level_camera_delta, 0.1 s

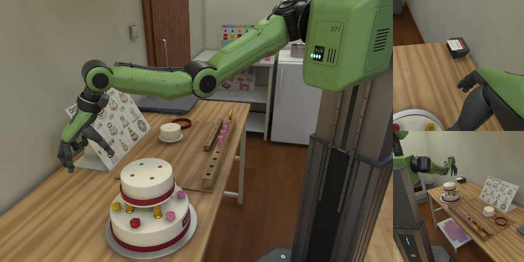R -292 401 666, 23 97 8, -92 24 -30, 94, tips 15 -8 124, 24 102 126, 7 101 125, -10 40 66. Base. Camera 676, -1 44 90, 100 3 0

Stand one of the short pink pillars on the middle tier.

R500521500500500500499t500500500i500500500m500500500r500500500 B500500500
